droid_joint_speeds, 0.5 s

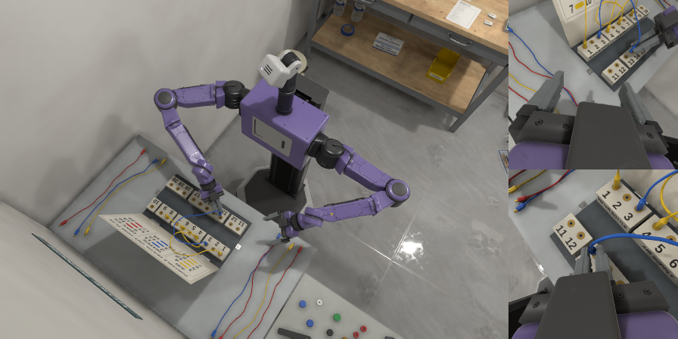R joints 97 49 66 121 -100 -35 27, 472 -30 944, 32 61 -73, 89 -46 0, 12. L joints 103 97 77 138 -72 -45 1, 445 215 1055, 53 -59 -61, -75 -66 -1, 94. Torso joints 773. Base. Camera 829 405 2477, -36 -25 -90, -59 81 1

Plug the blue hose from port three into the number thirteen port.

[0.00, -0.06, -0.02, -0.05, 0.05, -0.04, -0.01, 1.00, 0.00, 0.00, 0.00, 0.00, 0.00, 0.00, 0.00, 0.00, 0.000, 0.000, 0.000, 0.000]
